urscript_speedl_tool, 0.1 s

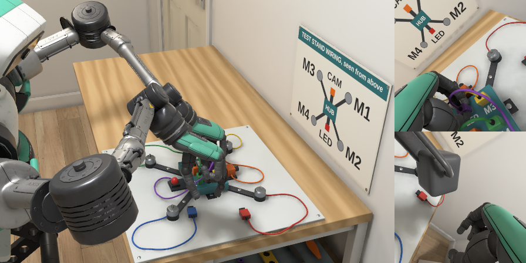R 17 638 817, 7 94 -35, 98 0 18, 16, tips 15 25 124, 15 69 125, 6 44 74, -10 40 66, -22 40 59. L 31 725 1049, 2 100 5, -95 3 -30, 8, tips 16 -35 124, 24 -58 125, 7 -57 125, -10 -43 56, -22 -42 51. Base. Camera 779, 0 52 86, 100 0 0

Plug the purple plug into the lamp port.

speedl(in_tool([0.000, 0.000, 0.000, 0.00, 0.00, 0.00]), a=5) # right
rq_move(211) # right
set_thumb([0.000, 0.000, 0.000]) # right
set_index([0.000, 0.000, 0.000]) # right
set_middle([0.000, 0.000, 0.000]) # right
set_ring([0.000, 0.000, 0.000]) # right
set_little([0.000, 0.000, 0.000]) # right
speedl(in_tool([0.000, 0.000, 0.000, 0.00, 0.00, 0.00]), a=5) # left
rq_move(255) # left
set_thumb([0.000, 0.000, 0.000]) # left
set_index([0.000, 0.000, 0.000]) # left
set_middle([0.000, 0.000, 0.000]) # left
set_ring([0.000, 0.000, 0.000]) # left
set_little([0.000, 0.000, 0.000]) # left
set_base([0.000, 0.000, 0.00])
